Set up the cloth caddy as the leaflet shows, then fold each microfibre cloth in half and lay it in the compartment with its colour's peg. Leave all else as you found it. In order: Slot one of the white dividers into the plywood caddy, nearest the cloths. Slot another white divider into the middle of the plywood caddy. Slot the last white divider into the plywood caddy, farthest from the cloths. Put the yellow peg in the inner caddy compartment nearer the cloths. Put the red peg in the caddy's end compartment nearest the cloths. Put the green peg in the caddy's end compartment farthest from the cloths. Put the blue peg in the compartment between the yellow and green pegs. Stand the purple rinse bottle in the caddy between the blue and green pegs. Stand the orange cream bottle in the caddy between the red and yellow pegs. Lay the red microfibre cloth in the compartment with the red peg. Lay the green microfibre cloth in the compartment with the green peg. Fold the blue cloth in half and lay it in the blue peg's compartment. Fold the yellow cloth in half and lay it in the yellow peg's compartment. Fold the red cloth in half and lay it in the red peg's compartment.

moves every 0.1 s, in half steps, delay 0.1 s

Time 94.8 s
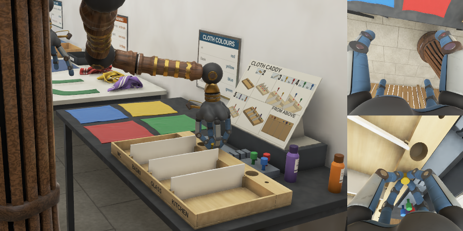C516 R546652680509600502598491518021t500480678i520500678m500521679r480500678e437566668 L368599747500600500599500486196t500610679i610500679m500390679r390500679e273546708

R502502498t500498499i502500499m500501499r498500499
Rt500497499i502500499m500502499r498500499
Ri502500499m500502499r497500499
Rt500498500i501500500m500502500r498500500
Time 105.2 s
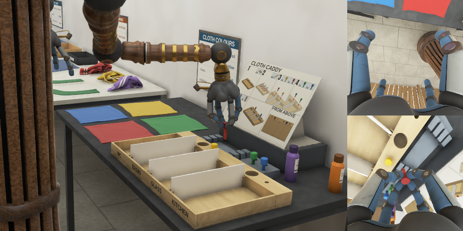C516 R555633690514599508593484534020t500481678i520500678m501520678r481500678e442561672 L368599747500600500599500486196t500610679i610500679m500390679r390500679e273546707

R455498535e466492497
R455498537
R455498537
R455500537
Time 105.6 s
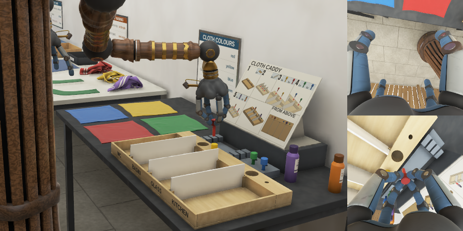C516 R545633699514599508593484535020t500481678i520500678m501520678r481500678e433559672 L368599747500600500599500486196t500610679i610500679m500390679r390500679e273546707

R455500537
R453498537e470488499
R455498537e472486499
R457502534e476492496
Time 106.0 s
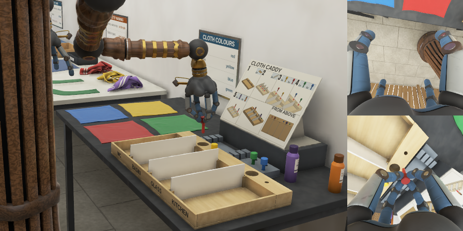C516 R534633707514599508593484534020t500481678i520500678m501520678r481500678e426558670 L368599747500600500599500486196t500610679i610500679m500390679r390500679e273546707

R466514523
R477524516
R491522507
R498516498
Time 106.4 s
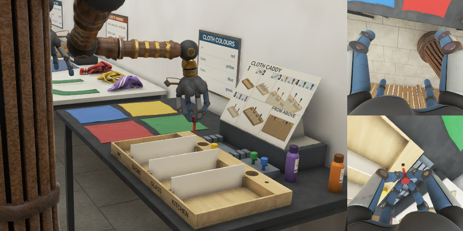C516 R527636714514599508593484535020t500481678i520500678m501520678r481500678e421558669 L368599747500600500599500486196t500610679i610500679m500390679r390500679e273546708

hold
hold
hold
R500500498t501514492m501480488r519500488
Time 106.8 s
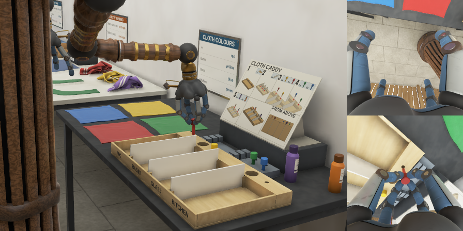C516 R526638714514599508593484534020t500481678i520500678m501520678r481500678e421559668 L368599747500600500599500486196t500610679i610500679m500390679r390500679e273546707

hold
R502502498
R502504498498500502500
R500508498
